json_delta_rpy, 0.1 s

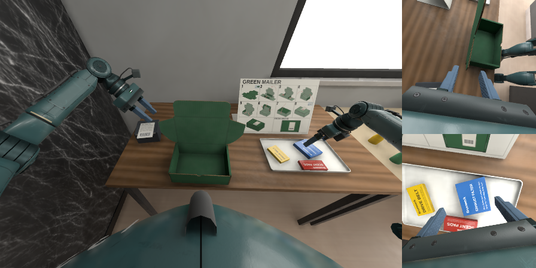R 538 -549 88, 22 9 -97, 34 -94 -1, 109. L 542 201 238, -6 -60 -80, -100 6 3, 46. Base. Head 0 45. Camera 111 0 564, 71 0 -71, 0 -100 0

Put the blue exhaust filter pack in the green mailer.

{"right": {"position": {"x": 1.9, "y": -4.6, "z": -17.9}, "rotation": {"roll": 0.0, "pitch": -0.3, "yaw": 0.3}}}
